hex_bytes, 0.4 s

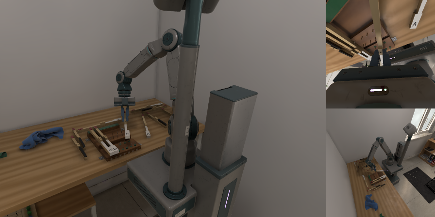R -178 520 985, 8 90 -42, 98 0 19, 11. Base. Camera 649, 2 41 91, 100 -5 0

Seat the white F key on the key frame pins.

75167F8746677FC4B0FFF800800800
